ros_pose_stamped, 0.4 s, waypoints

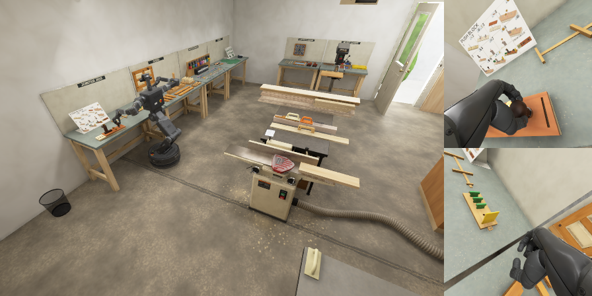R 340 -432 1066, 0 1 -100, 88 48 0, 6, tips 18 32 106, 18 62 108, 6 43 74, -10 40 66, -22 39 59. L 228 475 945, 0 0 -100, -98 -18 0, 33, tips 17 -23 124, 24 -70 125, 6 -73 125, -10 -40 59, -21 -40 54. Base. Camera -2078 2027 2289, 35 -72 -59, -90 -43 -1
right_pose: {position: {x: 0.3396, y: -0.4316, z: 1.0660}, orientation: {x: -0.512, y: -0.859, z: -0.003, w: 0.002}}
right_gripper: {position: 0.0062}
right_thumb: {thumb_x: 0.0176, thumb_y: 0.0318, thumb_z: 0.1062}
right_index: {index_x: 0.0183, index_y: 0.0625, index_z: 0.1078}
right_middle: {middle_x: 0.0064, middle_y: 0.0433, middle_z: 0.0741}
right_ring: {ring_x: -0.0097, ring_y: 0.0403, ring_z: 0.0660}
right_little: {little_x: -0.0216, little_y: 0.0389, little_z: 0.0594}
left_pose: {position: {x: 0.2283, y: 0.4754, z: 0.9450}, orientation: {x: -0.768, y: 0.640, z: 0.000, w: 0.001}}
left_gripper: {position: 0.0330}
left_thumb: {thumb_x: 0.0168, thumb_y: -0.0233, thumb_z: 0.1240}
left_index: {index_x: 0.0237, index_y: -0.0698, index_z: 0.1253}
left_middle: {middle_x: 0.0061, middle_y: -0.0729, middle_z: 0.1253}
left_ring: {ring_x: -0.0095, ring_y: -0.0401, ring_z: 0.0589}
left_little: {little_x: -0.0213, little_y: -0.0399, little_z: 0.0536}
base: {forward: 0.0000, left: 0.0000, turn_left: 0.000}

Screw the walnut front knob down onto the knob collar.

right_pose: {position: {x: 0.3394, y: -0.4316, z: 1.0661}, orientation: {x: -0.512, y: -0.859, z: -0.003, w: 0.003}}
right_gripper: {position: 0.0061}
right_thumb: {thumb_x: 0.0176, thumb_y: 0.0309, thumb_z: 0.1063}
right_index: {index_x: 0.0183, index_y: 0.0624, index_z: 0.1078}
right_middle: {middle_x: 0.0064, middle_y: 0.0434, middle_z: 0.0743}
right_ring: {ring_x: -0.0098, ring_y: 0.0404, ring_z: 0.0657}
right_little: {little_x: -0.0215, little_y: 0.0390, little_z: 0.0595}
left_pose: {position: {x: 0.2278, y: 0.4767, z: 0.9457}, orientation: {x: -0.595, y: 0.804, z: 0.001, w: 0.000}}
left_gripper: {position: 0.0181}
left_thumb: {thumb_x: 0.0168, thumb_y: -0.0464, thumb_z: 0.1180}
left_index: {index_x: 0.0219, index_y: -0.0576, index_z: 0.1222}
left_middle: {middle_x: 0.0061, middle_y: -0.0589, middle_z: 0.1203}
left_ring: {ring_x: -0.0105, ring_y: -0.0418, ring_z: 0.0563}
left_little: {little_x: -0.0214, little_y: -0.0416, little_z: 0.0514}
base: {forward: 0.0001, left: -0.0001, turn_left: 0.000}
